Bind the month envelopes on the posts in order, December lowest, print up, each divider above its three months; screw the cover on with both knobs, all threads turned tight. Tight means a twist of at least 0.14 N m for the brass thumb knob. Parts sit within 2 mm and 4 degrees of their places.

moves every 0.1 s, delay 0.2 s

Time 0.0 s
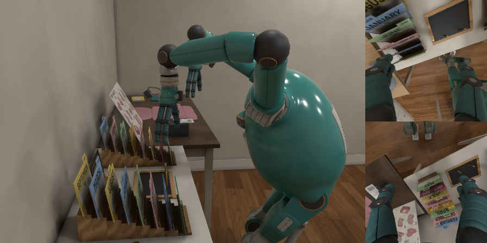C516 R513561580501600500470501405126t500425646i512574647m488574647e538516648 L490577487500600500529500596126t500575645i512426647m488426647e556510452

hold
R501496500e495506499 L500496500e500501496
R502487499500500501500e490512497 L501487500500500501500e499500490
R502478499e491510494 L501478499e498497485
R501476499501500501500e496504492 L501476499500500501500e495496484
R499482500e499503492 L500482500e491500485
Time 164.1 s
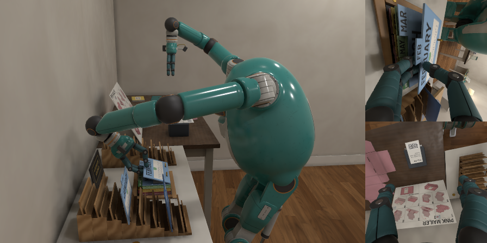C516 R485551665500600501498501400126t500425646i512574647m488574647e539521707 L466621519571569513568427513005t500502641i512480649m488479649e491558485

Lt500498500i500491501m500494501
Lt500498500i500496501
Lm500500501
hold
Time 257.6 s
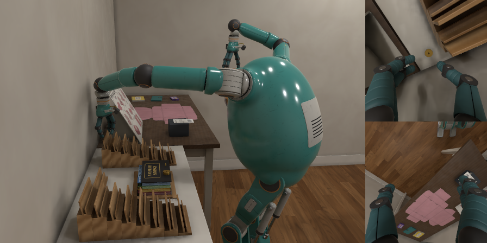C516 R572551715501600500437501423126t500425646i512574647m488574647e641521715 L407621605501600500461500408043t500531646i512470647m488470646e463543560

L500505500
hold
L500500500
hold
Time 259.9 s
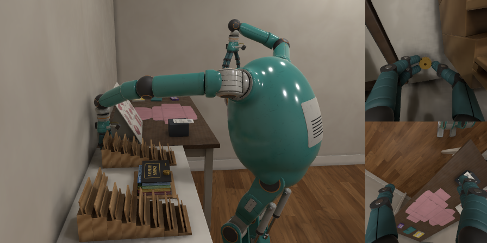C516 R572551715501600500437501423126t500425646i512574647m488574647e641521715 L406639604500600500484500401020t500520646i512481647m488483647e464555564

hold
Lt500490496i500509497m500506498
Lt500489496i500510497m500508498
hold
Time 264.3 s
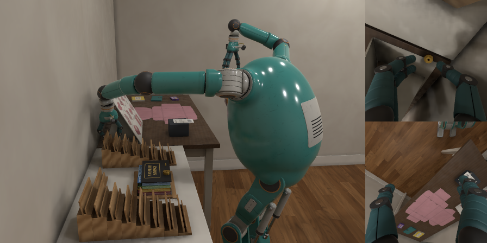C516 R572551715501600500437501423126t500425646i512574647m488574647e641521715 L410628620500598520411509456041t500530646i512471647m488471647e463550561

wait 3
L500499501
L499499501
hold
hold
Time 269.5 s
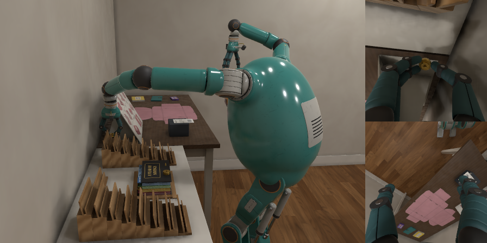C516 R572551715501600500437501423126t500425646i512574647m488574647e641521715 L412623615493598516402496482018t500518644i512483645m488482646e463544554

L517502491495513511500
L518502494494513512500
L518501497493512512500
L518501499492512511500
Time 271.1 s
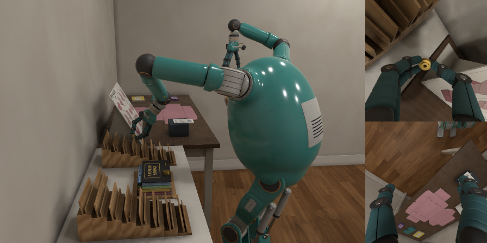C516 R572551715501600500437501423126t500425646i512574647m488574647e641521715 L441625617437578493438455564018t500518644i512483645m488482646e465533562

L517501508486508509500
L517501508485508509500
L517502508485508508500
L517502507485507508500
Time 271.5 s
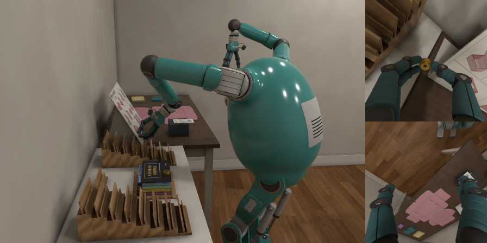C516 R572551715501600500437501423126t500425646i512574647m488574647e641521715 L448624621426566488453463580018t500518644i512483645m488482646e468535576

L518502506485506508500
L518504504484506508500e519510533
L518506503484506508500
L517507501484505507500
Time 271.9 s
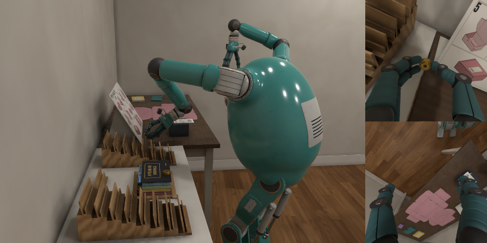C516 R572551715501600500437501423126t500425646i512574647m488574647e641521715 L456625624417553482466478591018t500518644i512483645m488482646e473539590

L517509499483504507500
L517509497483504507500
L519511495483503507500
L522514492483502506500e527520526
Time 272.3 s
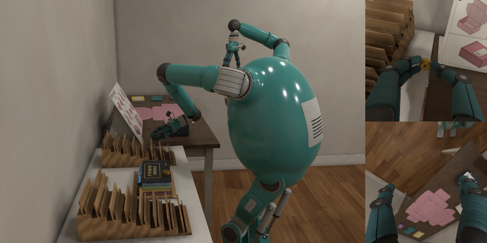C516 R572551715501600500437501423126t500425646i512574647m488574647e641521715 L463628624411538477474499597018t500518644i512483645m488482646e482545603

L523516491485502506500e530519525
L522515491490502504500e526517519
L519513491494501502500e521512514
L511508494e512507508
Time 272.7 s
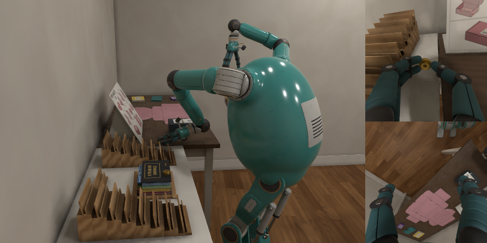C516 R572551715501600500437501423126t500425646i512574647m488574647e641521715 L472633621407524473477519595018t500518644i512483646m488482646e493555613

Le504501502
L500500500
hold
hold
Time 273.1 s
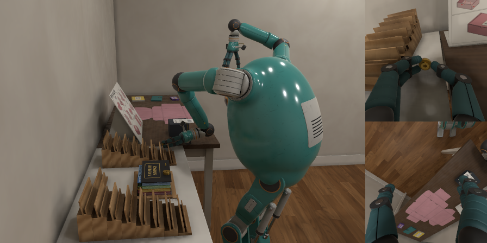C516 R572551715501600500437501423126t500425646i512574647m488574647e641521715 L476636619406522473478522595018t500518644i512483646m488482646e498558617

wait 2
L500501500
L500502500
L500504500500500501500
L500504500
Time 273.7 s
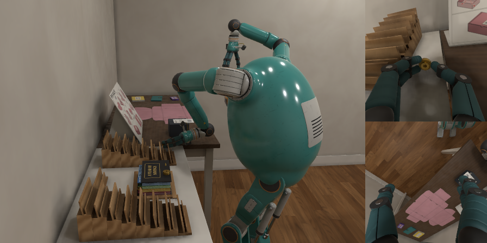C516 R572551715501600500437501423126t500425646i512574647m488574647e641521715 L476636619406522473478522595018t500518644i512483646m488482646e499558617

L500503500
L500502500500499500500
L500502500
L500502500500500500500
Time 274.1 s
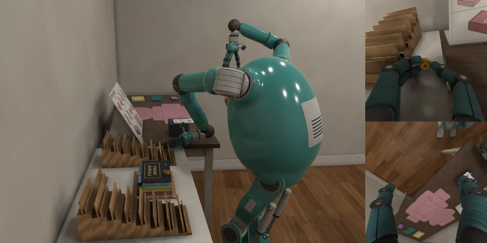C516 R572551715501600500437501423126t500425646i512574647m488574647e641521715 L476638619406521473477522595018t500518644i512483646m488482646e499560617

hold
L500501500
L500501500
L500502500
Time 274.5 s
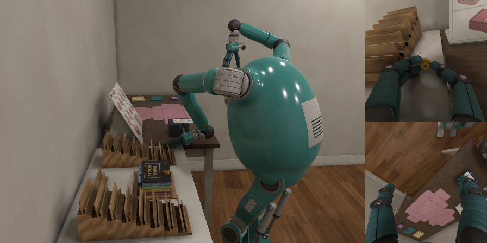C516 R572551715501600500437501423126t500425646i512574647m488574647e641521715 L476638619406521472477522595018t500518644i512483646m488482646e499560617

L500500500
hold
hold
hold
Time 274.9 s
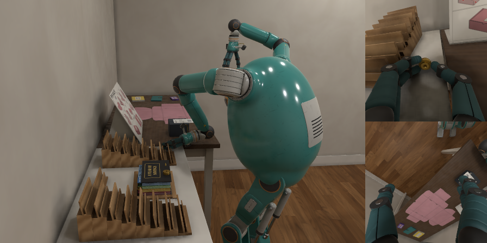C516 R572551715501600500437501423126t500425646i512574647m488574647e641521715 L476638619406521472477522595018t500518644i512483646m488482646e499561617

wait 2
Lt500497499i500502500m500504499
Lt500499500i500501500m500501500
Lt500501500i500499500m500499500
Lt500503500i500497500m500497500
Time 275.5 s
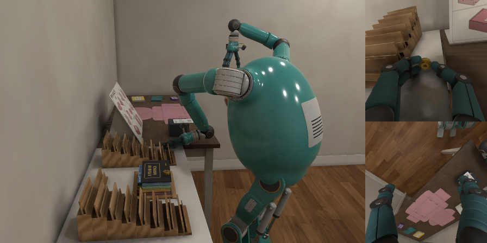C516 R572551715501600500437501423126t500425646i512574647m488574647e641521715 L476638619406521472477522595018t500518645i512483646m488482646e499561617

Lt500504500i500496500m500496500
Lt500507500i500493500m500493500
Li500494500
Lt500505500i500495500
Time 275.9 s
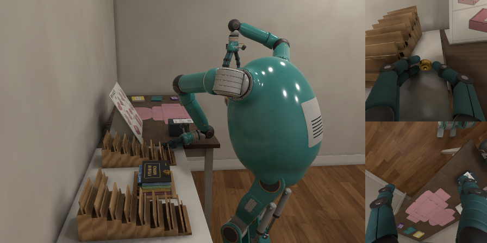C516 R572551715501600500437501423126t500425646i512574647m488574647e641521715 L476638619406522472477522595025t500522645i512480646m488478646e499561617

Lt500503501i500497501
hold
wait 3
L500499500
hold
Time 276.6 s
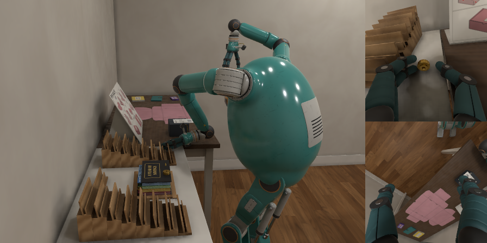C516 R572551715501600500437501423126t500425646i512574647m488574647e641521715 L476638619406521472477522595037t500528646i512473647m488473646e499561617

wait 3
L501499499t500504500i500496500m500496500
L503498498
L503495499502500499500m500496500
L502492500505499496500
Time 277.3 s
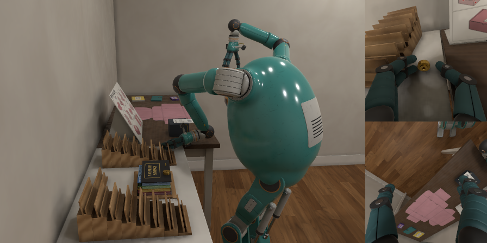C516 R572551715501600500437501423126t500425646i512574647m488574647e641521715 L477638619406521472477522595039t500529646i512473647m488473647e499560617

L501493500510497494500
L500495500514496493500
L500497499515496493500
L500496500516495493500
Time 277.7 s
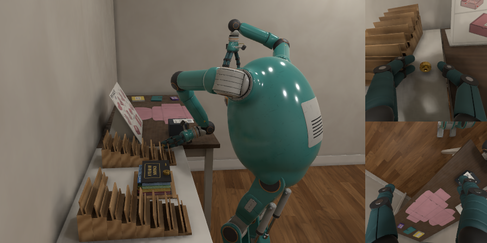C516 R572551715501600500437501423126t500425646i512574647m488574647e641521715 L478636618408528472476515596045t500532646i512469647m488469647e496555616

L500497500516494493500
L500497500515493493500
L500497500515493493500
L500497500515493493500
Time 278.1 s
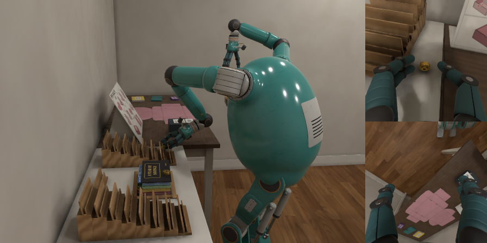C516 R572551715501600500437501423126t500425646i512574647m488574647e641521715 L478635618414544474469495595045t500532646i512469647m488469647e489549611

L500497499514492493500
L500497499514491493500
L499497499514491492500
L499497500514491492500
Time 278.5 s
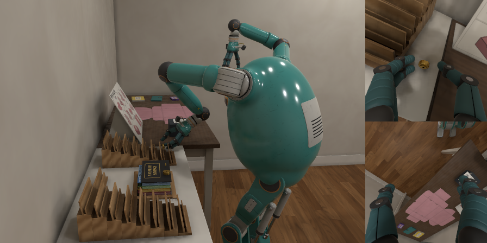C516 R572551715501600500437501423126t500425646i512574647m488574647e641521715 L478634618422558477457478588045t500532646i512469647m488469647e482544603

L499497500513490493500
L500497499512490492500e489491481
L500497500512489492500
L499497500512489492500
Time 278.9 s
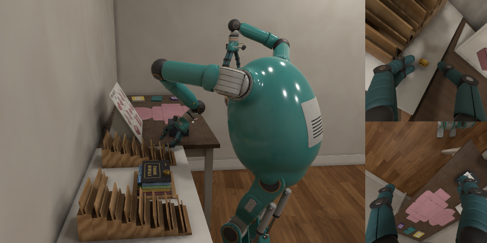C516 R572551715501600500437501423126t500425646i512574647m488574647e641521715 L478633618432571480443466575045t500532646i512469647m488469647e476540594

L499497499511489492500
L499497499511488492500
L499497500510488491500
L499497500510488491500
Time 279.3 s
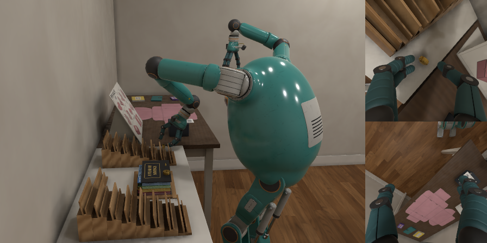C516 R572551715501600500437501423126t500425646i512574647m488574647e641521715 L478632618445582484427462557045t500532646i512469647m488469647e471537585

L499497500509487492500
L499498500509487491500
L498498500508487491500
L498497499508487491500
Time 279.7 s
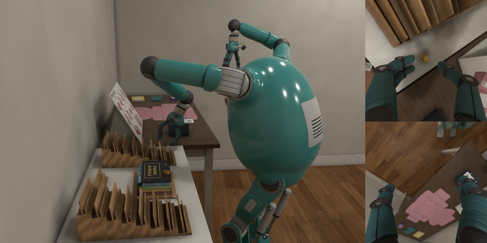C516 R572551715501600500437501423126t500425646i512574647m488574647e641521715 L478631618458590488413465536045t500532646i512469647m488469647e467536574

L499497500507486491500e496497480
L499498499507486490500
L498498500506486490500
L498498499505486490500
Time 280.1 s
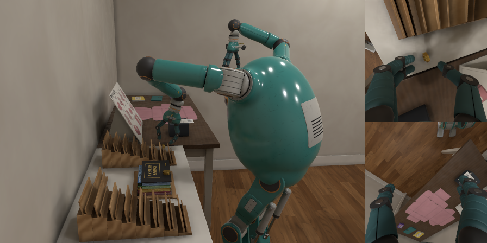C516 R572551715501600500437501423126t500425646i512574647m488574647e641521715 L478630618473596492404475513045t500532646i512469647m488469647e465536565

L499497500505486490500
L499498500505486490500
L498498500504488492500
L497499500502490493500
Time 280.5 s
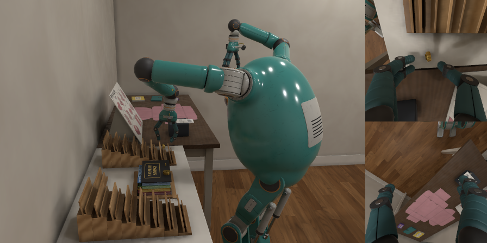C516 R572551715501600500437501423126t500425646i512574647m488574647e641521715 L478629617489599496401489490045t500532646i512469647m488469647e464536557

L498499500501494496500
hold
L501500500
hold
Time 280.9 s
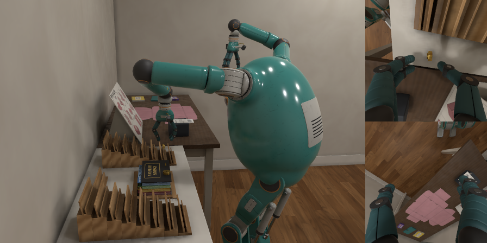C516 R572551715501600500437501423126t500425646i512574647m488574647e641521715 L477629618499600500403499475045t500532646i512469647m488469647e463537552

hold
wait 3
L500501500
hold
hold
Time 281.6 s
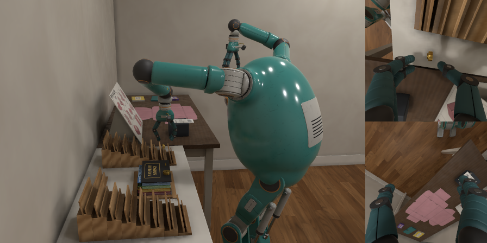C516 R572551715501600500437501423126t500425646i512574647m488574647e641521715 L478629618499600500403499475045t500532646i512469647m488469647e463537552

hold
L501506499500500499500
L502513498
L502516498e499506503
L501515500501500500500e499505503
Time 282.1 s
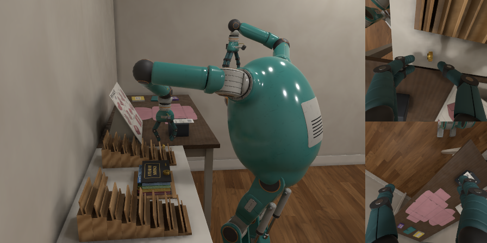C516 R572551715501600500437501423126t500425646i512574647m488574647e641521715 L478630618500600500403500475045t500532646i512469647m488469647e463538552

L501511501
L501507500
L503503500
L505502501
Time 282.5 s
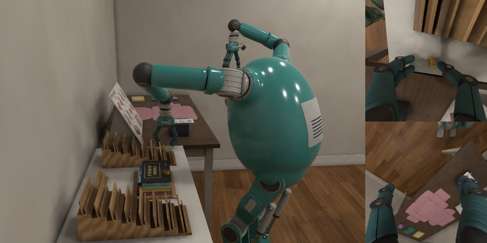C516 R572551715501600500437501423126t500425646i512574647m488574647e641521715 L478636617500600500403500475045t500532646i512469647m488469647e463541554

L505501501
L505500501
L506500502
L506500502
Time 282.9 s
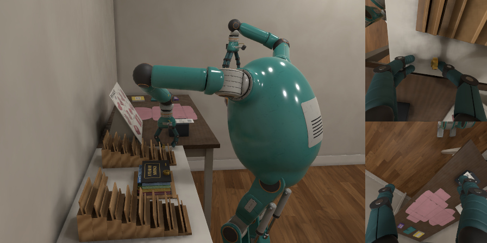C516 R572551715501600500437501423126t500425646i512574647m488574647e641521715 L480637617500600500403500475045t500532646i512469647m488469647e463541554

hold
hold
hold
hold
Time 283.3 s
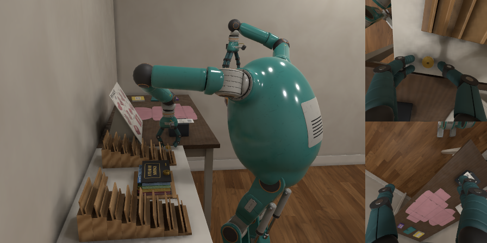C516 R572551715501600500437501423126t500425646i512574647m488574647e641521715 L482637618500600500403500475045t500532646i512469647m488469647e463542555

hold
hold
hold
hold
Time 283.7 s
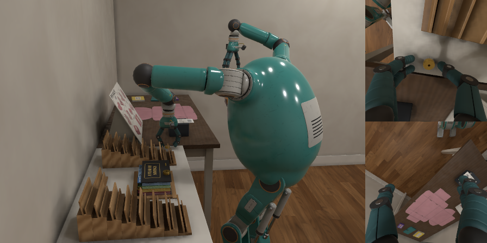C516 R572551715501600500437501423126t500425646i512574647m488574647e641521715 L482637618500600500403500475045t500532646i512469647m488469647e463542555

hold
L497499500500499500500
L495499501499497500500
L494499502499497500500
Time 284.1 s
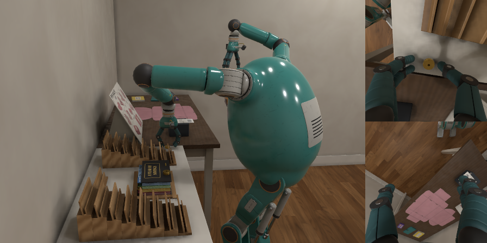C516 R572551715501600500437501423126t500425646i512574647m488574647e641521715 L482637618500600500403500475045t500532646i512469647m488469647e463542555

L495499502500498500500
hold
L499500500500499500500
hold
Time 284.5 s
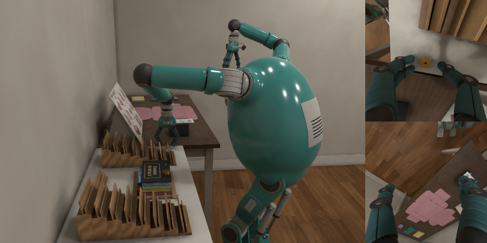C516 R572551715501600500437501423126t500425646i512574647m488574647e641521715 L480636619500600500404500472045t500532646i512469647m488469647e463542556

hold
hold
L500506500
L501510500
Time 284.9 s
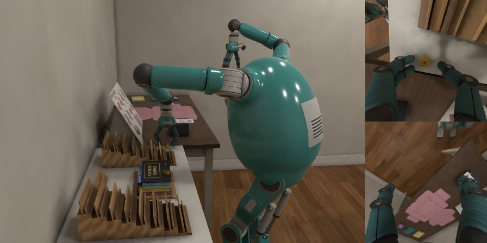C516 R572551715501600500437501423126t500425646i512574647m488574647e641521715 L479636619500600500404500471045t500532646i512469647m488469647e463542555

L501508500
hold
hold
Lt500495500i500505500m500504500
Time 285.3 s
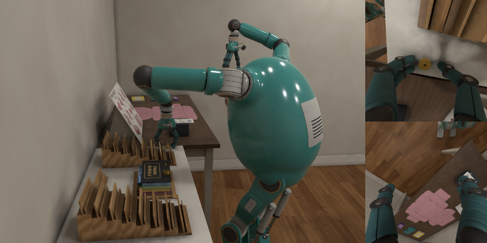C516 R572551715501600500437501423126t500425646i512574647m488574647e641521715 L480639619500600500404500471045t500532646i512469647m488469647e463543556

Lt500488500i500512500m500512500
Lt500487500i500512500m500512500
Lt500492500i500507500m500508500
Lt500494498i500505499m500504499
Lt500489496i500509497m500508497
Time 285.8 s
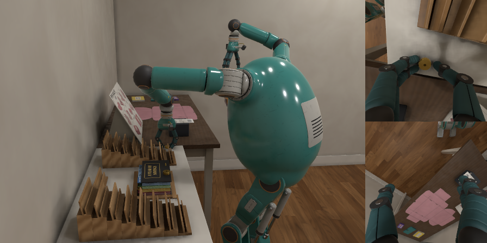C516 R572551715501600500437501423126t500425646i512574647m488574647e641521715 L480639619500600500404500471025t500521646i512479647m488479647e463543556

Lt500486495i500511496m500510497
Lt500488496
hold
Li500510497
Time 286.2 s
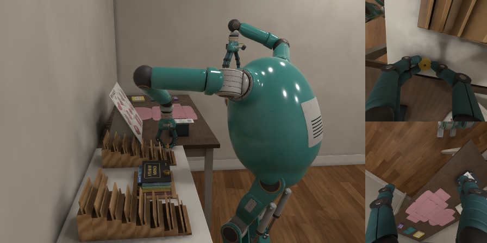C516 R572551715501600500437501423126t500425646i512574647m488574647e641521715 L480639619500600500404500471017t500517645i512482646m488482646e463543556

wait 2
L500490499
L499478497
L499467489500496500500e502477483
L500462480500491500500
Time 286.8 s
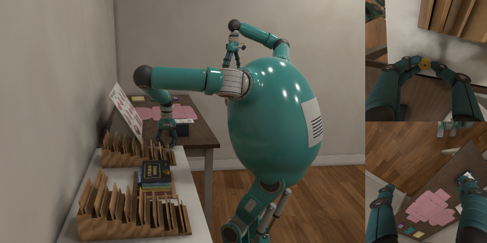C516 R572551715501600500437501423126t500425646i512574647m488574647e641521715 L480638618500600500404500471017t500517645i512482646m488482646e463543556

L500464470500486500500
L500472462500483500500
L498483455500481500500
L498494451500480500500
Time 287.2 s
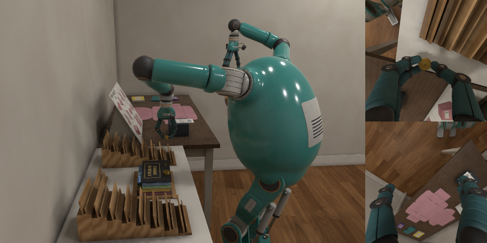C516 R572551715501600500437501423126t500425646i512574647m488574647e641521715 L480623610500600500409500459017t500517645i512482646m488482646e464533544

L499500449499481500500
L499500449499481499500
L498500450500480499500
L498500450500480500500
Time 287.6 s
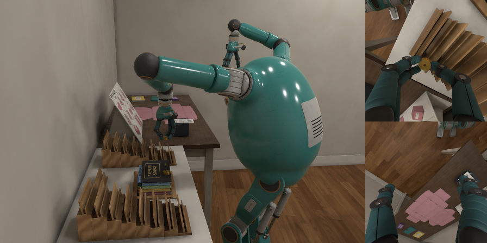C516 R572551715501600500437501423126t500425646i512574647m488574647e641521715 L479618590499600500424500435017t500517645i512482646m488482646e470529522

L499501449499481500500
L499501449499481500500
L499500450500481500500
L499500450500481500500e547496462
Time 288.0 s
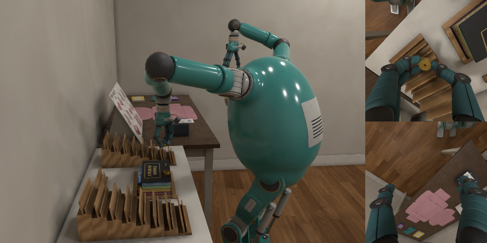C516 R572551715501600500437501423126t500425646i512574647m488574647e641521715 L479618567500600500447500415017t500517645i512482646m488482646e484527500

L499500451499483500500
L498500455500485500500
L498499464500490500500
L499500474499496500500
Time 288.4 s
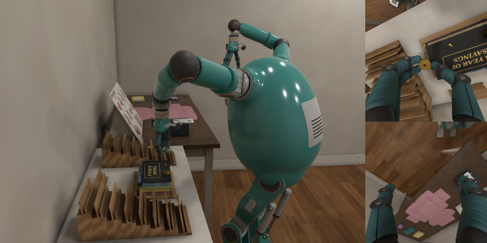C516 R572551715501600500437501423126t500425646i512574647m488574647e641521715 L479618545500600500473500404017t500517645i512482646m488482646e504525484

L500500487
L500500496
hold
hold
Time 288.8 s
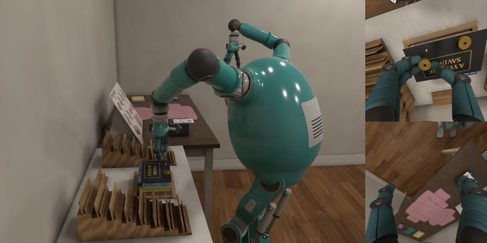C516 R572551715501600500437501423126t500425646i512574647m488574647e641521715 L479618534500600500482500402017t500517645i512482646m488482646e515523479

hold
L505501499
L510501497
L512502497e510501495
L510503497
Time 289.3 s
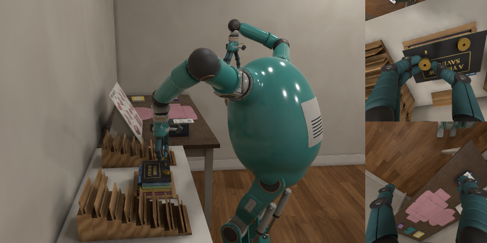C516 R572551715501600500437501423126t500425646i512574647m488574647e641521715 L481619533500600500482500402017t500517645i512482646m488482646e515523479

L506505498
L502506499
L500505500
L500505500
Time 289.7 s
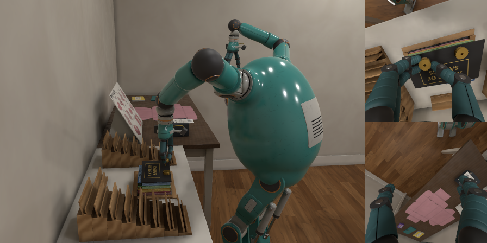C516 R572551715501600500437501423126t500425646i512574647m488574647e641521715 L484620532500600500482500402017t500517645i512482646m488482646e518523478

L500505500
L500505500
L500503500
hold
